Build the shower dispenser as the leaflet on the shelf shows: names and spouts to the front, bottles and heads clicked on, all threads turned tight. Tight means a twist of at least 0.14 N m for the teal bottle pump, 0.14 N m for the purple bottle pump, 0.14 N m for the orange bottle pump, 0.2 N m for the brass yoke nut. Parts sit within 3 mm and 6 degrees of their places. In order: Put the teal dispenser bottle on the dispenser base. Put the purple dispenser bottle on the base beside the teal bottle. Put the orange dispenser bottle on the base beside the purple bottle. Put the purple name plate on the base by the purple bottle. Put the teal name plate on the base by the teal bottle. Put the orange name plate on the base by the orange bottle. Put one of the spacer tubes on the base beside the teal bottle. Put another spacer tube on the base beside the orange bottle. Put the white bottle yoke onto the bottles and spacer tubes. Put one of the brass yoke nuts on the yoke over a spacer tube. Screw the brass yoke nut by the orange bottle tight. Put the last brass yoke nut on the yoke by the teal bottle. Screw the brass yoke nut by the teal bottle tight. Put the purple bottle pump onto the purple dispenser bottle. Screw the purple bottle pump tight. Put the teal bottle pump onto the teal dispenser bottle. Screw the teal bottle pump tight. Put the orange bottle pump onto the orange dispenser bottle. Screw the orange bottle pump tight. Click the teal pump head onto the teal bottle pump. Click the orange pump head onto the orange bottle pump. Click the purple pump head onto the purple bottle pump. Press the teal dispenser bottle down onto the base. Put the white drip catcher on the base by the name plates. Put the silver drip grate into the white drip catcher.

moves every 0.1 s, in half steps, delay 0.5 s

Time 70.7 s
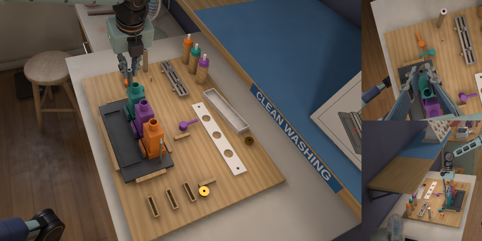C552 R474632395490596525591499541016e429538313

hold
R500502500497500501524
hold
R500500500500500500500
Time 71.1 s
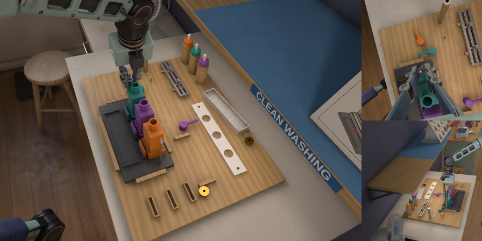C552 R474638395490596525591498541016e429538314

R500498500
hold
hold
R501494498
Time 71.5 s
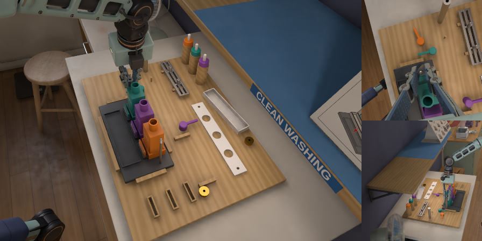C552 R474638395490597524591499541027e430539315

R503480495
R506458492
R509434491500502500500
R510432502500510500500
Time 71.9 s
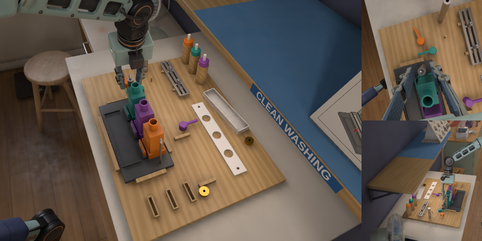C552 R474638395490596524591499541040e430539314

R510446525497522501500
R510472558497534501500
R512498587496548500500
R511516603498556499500
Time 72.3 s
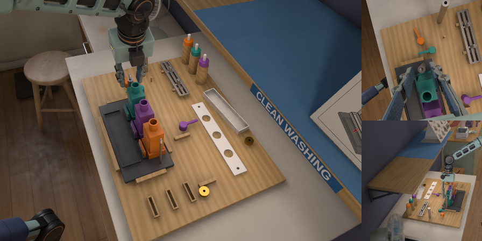C552 R475632394490596524591499541040e428537312

R511528613499558497500
R509534608501556498500
R505536593503550499500
R504528571503538499500
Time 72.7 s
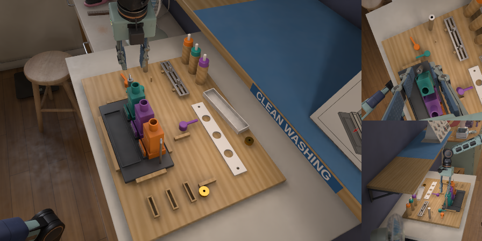C552 R477622402495597525598500522040e428540319

R503518546503524499500
R503510526503512499500
hold
R502500501503502499500
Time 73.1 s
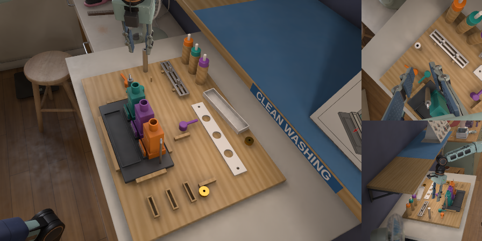C552 R479628425505597523598499480040e428551337

hold
hold
R501512503
R502524505
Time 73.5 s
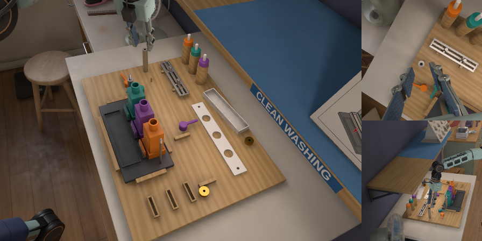C552 R479631434509597523594499465040e428556343

R503534508
R505534509
R503532508
R503526508
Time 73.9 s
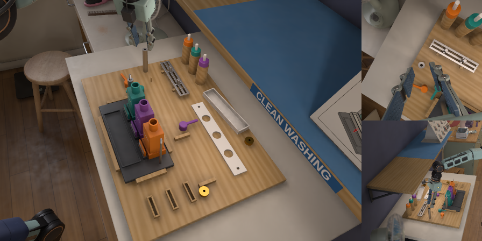C552 R480631434510597524593499464040e428556342

hold
R500502500
hold
hold
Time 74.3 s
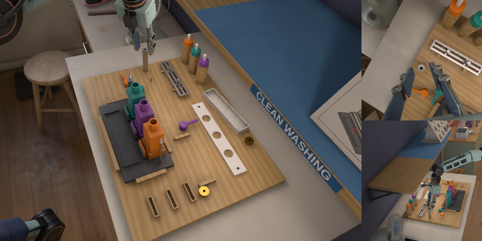C552 R480638435510597524593499464040e429559344

R500500500501500498469
hold
R500500500500500500500
hold
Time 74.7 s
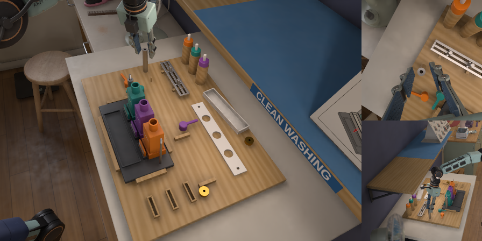C552 R481641436510597524593499464040e429560345

hold
hold
hold
hold
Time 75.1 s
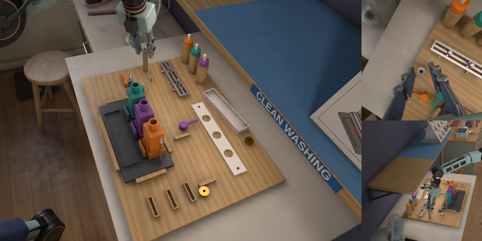C552 R480641436511596524593499464024e429559345

R500498500
R500486500
R500470500
R499460497
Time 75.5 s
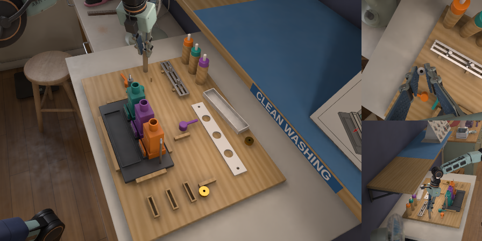C552 R481641436510596524593499464017e429559345

R501454494500498500500
R505456471499496502500
R509456444499492502500
R512454417500486500500
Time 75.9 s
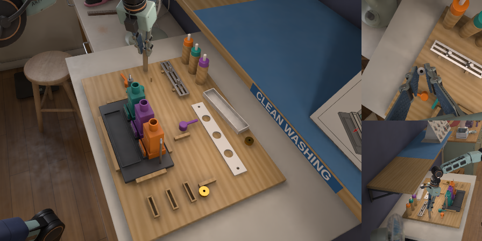C552 R481637436510596524593499464017e429559345

R516448401500484500500
R516446390499482502500
R519446385497480501500
R520450388497478501500
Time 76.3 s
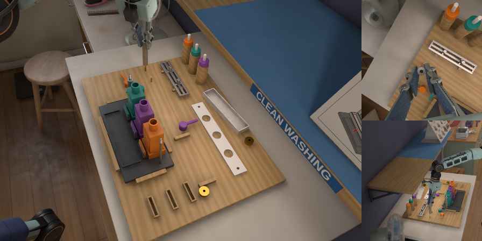C552 R482627428509596525595499469017e428553339

R522452389497478501500
R525452386499476502500
R525454386499474502500
R527462382497470501500
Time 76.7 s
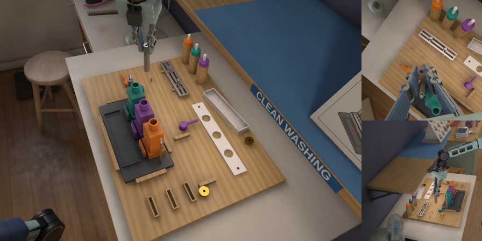C552 R486616404506596526598499482017e426540321

R528472380497468501500
R529484379500466500500
R527496378500464500500
R522508389498466499500
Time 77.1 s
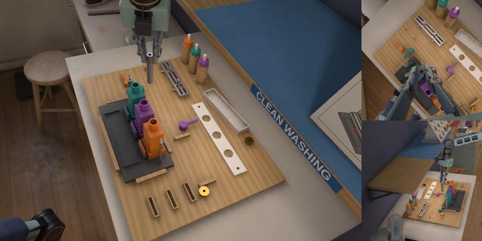C552 R491606379500597526600499501017e423533307

R518514407497470501500
R511514434497478501500
R508512460498486499500
R504506482498492499500
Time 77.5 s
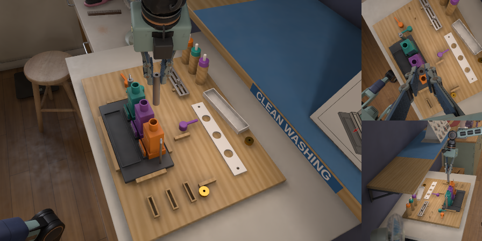C552 R496603355495597525597499523017e422531297

hold
hold
hold
R500500500
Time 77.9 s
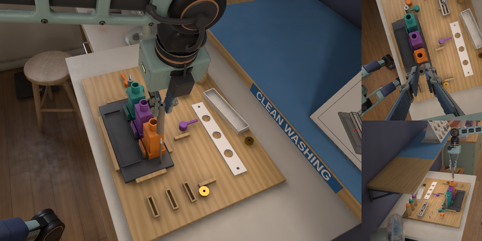C552 R498606340490597523591500541017e423531293

R500504500
R500510500503500499500
R500512500
R501510498
R500510500
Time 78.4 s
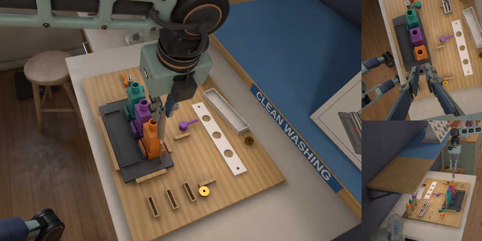C552 R498606339490597522591500541017e424531293

R500512500
R500512500
R500510500
R500506500
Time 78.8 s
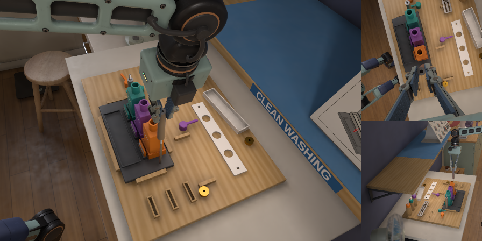C552 R498608339490597524591499541017e423531293

hold
hold
R500510500
R500524500
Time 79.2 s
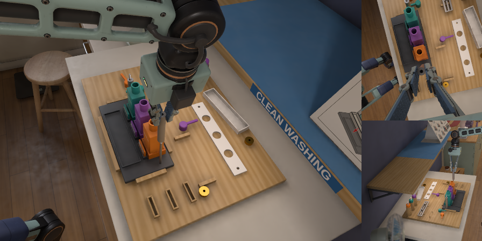C552 R499610339490597524591499541017e424531293

R500544500
R500558500
R500566500498500499500
R500564500e514508513
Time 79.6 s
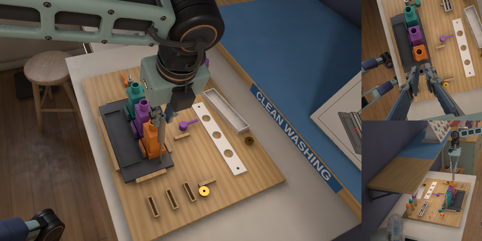C552 R499612339490597524591499541017e424531293

R500564500
R500562500
R500548500
R500532500
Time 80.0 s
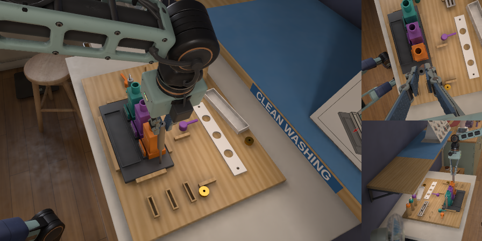C552 R499622339490597524591499541017e426532294

R498514499
hold
R500502500
hold
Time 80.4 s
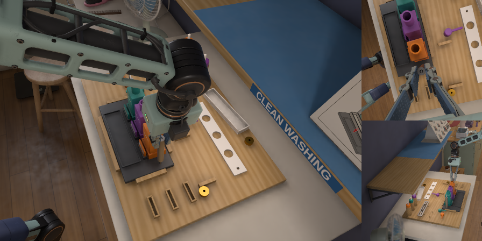C552 R499636339490597523591500541017e430534296

R500502500499500502540
R500502500500500500540
R500500500500500500540
R500498500500500500536
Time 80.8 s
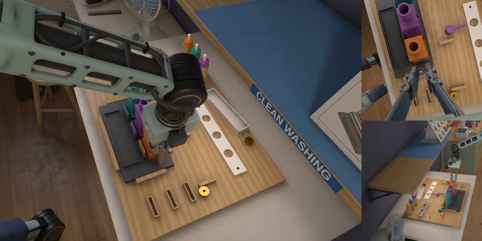C552 R498638339491597523591499541017e430534296

hold
hold
R500498500
R502486496
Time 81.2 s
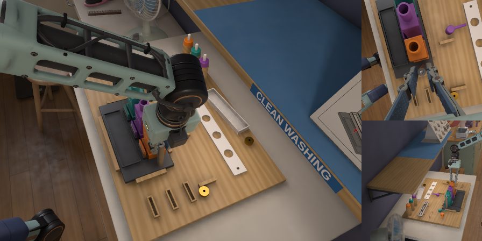C552 R498638339490597523591500541041e430534296

R504470491
R509452485
R517442479
R532444471501504503500
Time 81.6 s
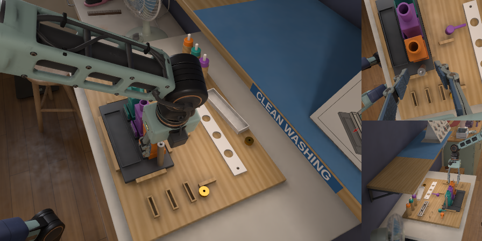C552 R499638339490597523591500541064e431534296

R543454465500512504500
R545478470501532512500
R540500481503552517500
R531518490502564523500
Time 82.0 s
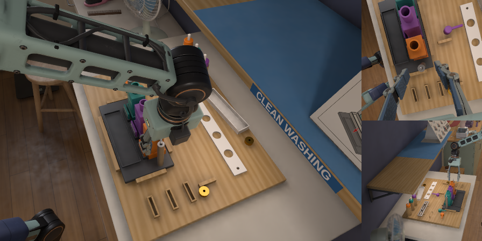C552 R500630337490597523591499541064e428533294

R522528499502568528500
R517536506502570529500
R515540509502570529500
R513540510501568531500
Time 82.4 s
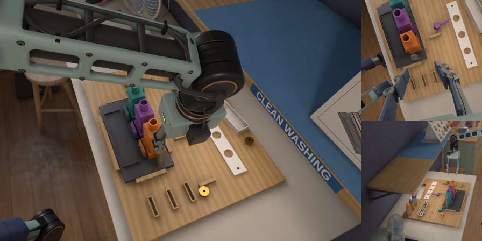C552 R510623330488596527598507519064e434536293

R510542511500568533500
R510542511499568535500
R509542513498566537500
R512540512497566539500
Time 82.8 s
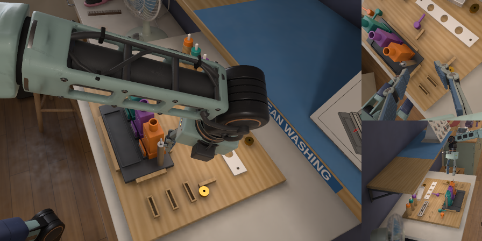C552 R513629330484593534593525474064e442541294

R515538516496566540500
R518536517496564542500
R523534522495562544500
R529528527495562544500
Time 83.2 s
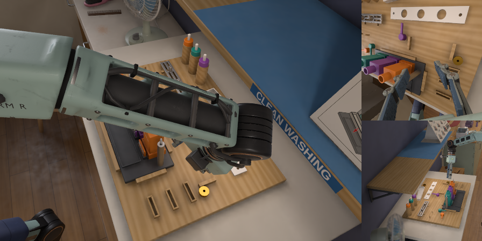C552 R516639333481588544554547430064e448546296

R532524531492562545500
R538520536491560547500
R544514538491558547500
R552508544490558549500
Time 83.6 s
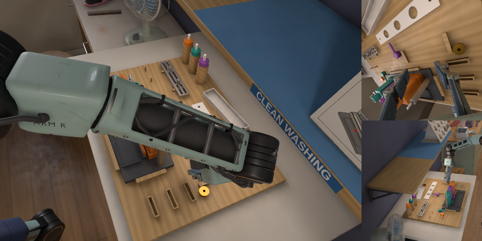C552 R520647337477583551499553415064e456554298

R557504549490558549500
R558500550490552544500
R556496546493544539500
R543494536495532529500
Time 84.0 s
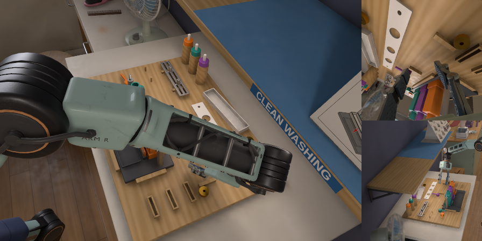C552 R528652345473577558445537425064e465566301

R526496521497520516500
R513496510499510506500
hold
hold
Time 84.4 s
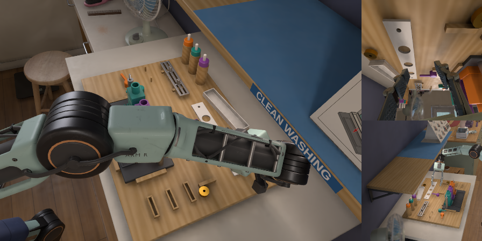C552 R539652354472573562415511448064e474586303

hold
R497508507
R492518516
R490526526
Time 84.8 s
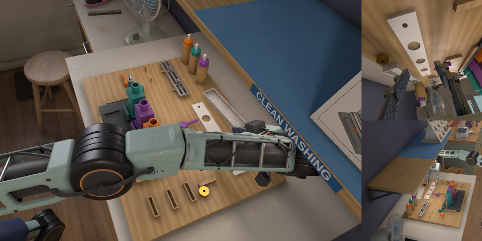C552 R544651358471572564409500459064e477595302

R487528527
R489528524
R491520518
R496512509
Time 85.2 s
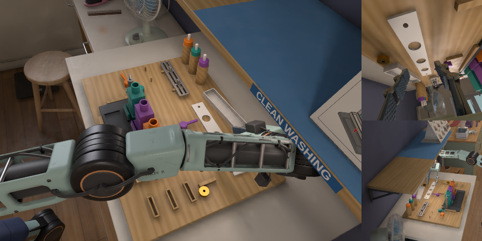C552 R543653360472571564409500459064e476594303

hold
hold
hold
R502500501500500500468
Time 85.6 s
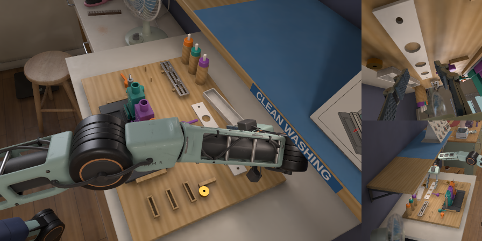C552 R541659365472571564409500459064e475593307

hold
R500500500
hold
hold
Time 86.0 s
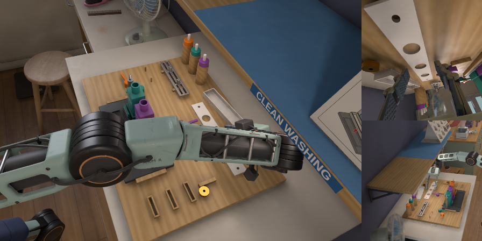C552 R541659365472571564409500459064e475593307

hold
hold
hold
R500492500
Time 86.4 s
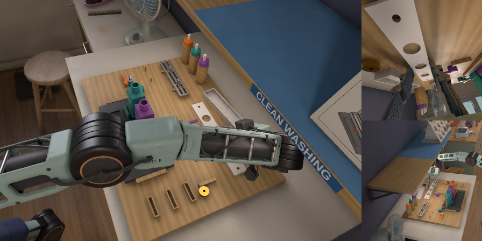C552 R541659365472571564409500459041e475593307

R501480498
R505466480
R510456451
R505456423
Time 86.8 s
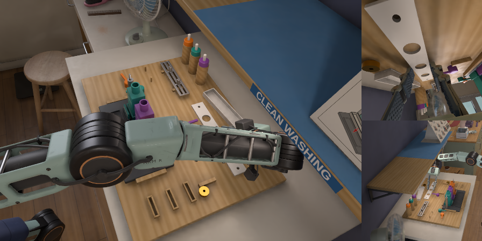C552 R541659365472571564409500459040e475593307

R493468402
R481480389e487442463
R474488382e484446464
R466490380
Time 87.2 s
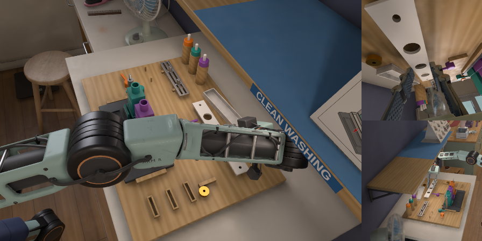C552 R542653361472572564409500460040e475590304

R460490379
R453488385
R445486388
R434482400
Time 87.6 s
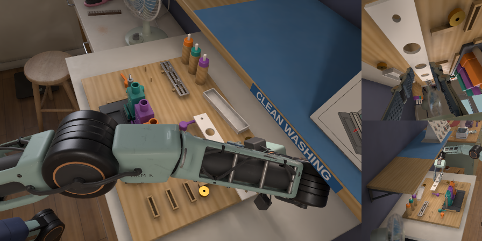C552 R539648337472571565408501460040e473578296

R420478416
R403472439
R389464463
R392462489
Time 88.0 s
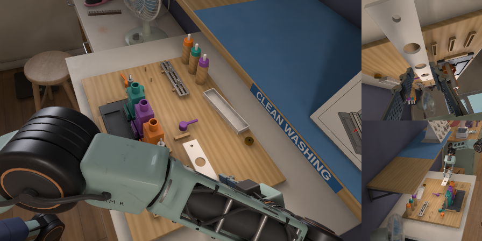C552 R528645312472571565408501460040e467566286

R407462509
R429464537
R455462572
R472460602
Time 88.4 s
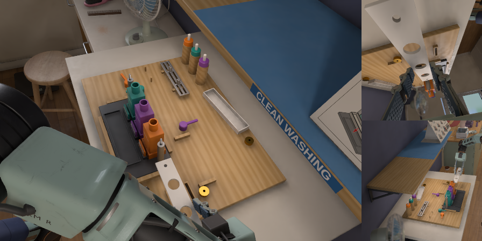C552 R505638298473571565408501460040e454550283

R479460614
R483464620
R484468623
R487476622
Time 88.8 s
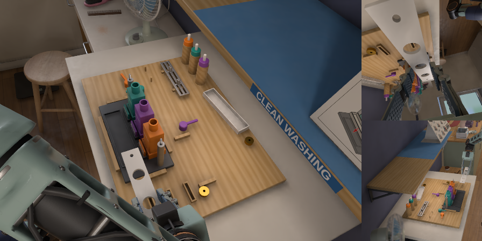C552 R492631306472571564408500460040e439538286

R488484623
R491492622
R495502613
R499508590
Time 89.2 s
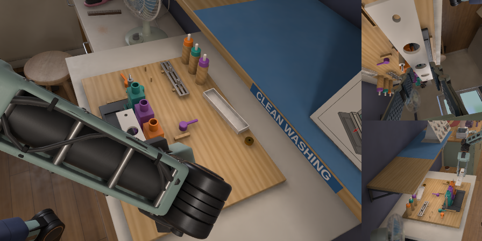C552 R488623335471572564409500459040e430534293

R500510560
R501506531
R502504510500500500500
hold
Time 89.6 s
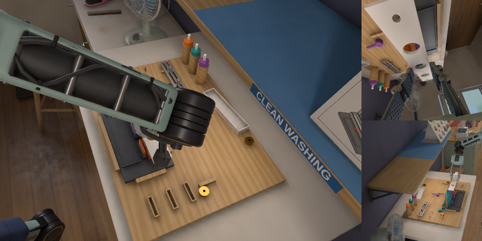C552 R486621357471572564409500459040e428534300

R501500498
hold
R500502500
R500506500
